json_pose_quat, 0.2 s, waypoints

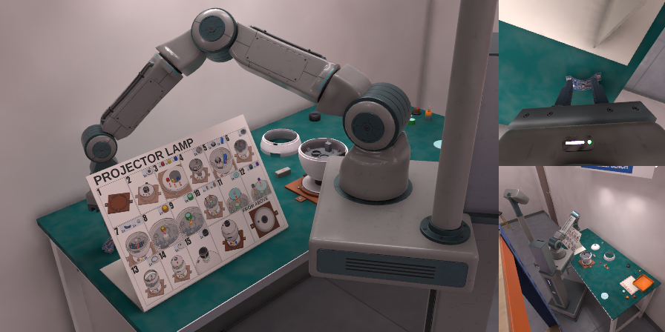R 651 68 52, -1 0 -100, 20 98 0, 35. Base. Camera 61 1035 790, 22 -85 -48, -97 -23 -5
{"arm": {"position": [0.651, 0.068, 0.052], "rotation": [0.007, -0.103, -0.995, 0.001], "gripper": 0.035}, "base": [0.000, 0.000, 0.000]}

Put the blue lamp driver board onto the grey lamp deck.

{"arm": {"position": [0.652, 0.070, 0.050], "rotation": [0.007, -0.094, -0.996, 0.001]}}
